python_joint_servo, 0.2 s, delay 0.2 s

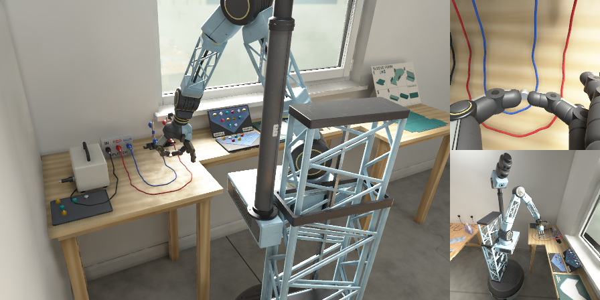R joints -68 22 -31 129 45 17 81, 491 377 90, 24 22 -95, 17 -97 -18, 8, tips 0 -18 158, 30 95 176, 0 14 160, -30 96 176. Torso joints 478. Base. Camera -785 579 773, 84 -29 -46, -31 -95 3
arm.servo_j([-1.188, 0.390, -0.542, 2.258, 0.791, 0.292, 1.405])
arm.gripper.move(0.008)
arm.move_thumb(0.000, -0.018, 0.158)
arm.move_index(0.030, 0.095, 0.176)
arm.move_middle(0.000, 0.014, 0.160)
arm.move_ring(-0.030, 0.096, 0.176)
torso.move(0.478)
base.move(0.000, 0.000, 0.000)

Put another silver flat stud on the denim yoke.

arm.servo_j([-1.041, 0.382, -0.614, 2.285, 0.815, 0.294, 1.410])
arm.gripper.move(0.000)
arm.move_thumb(0.000, -0.013, 0.156)
arm.move_middle(0.000, 0.006, 0.156)
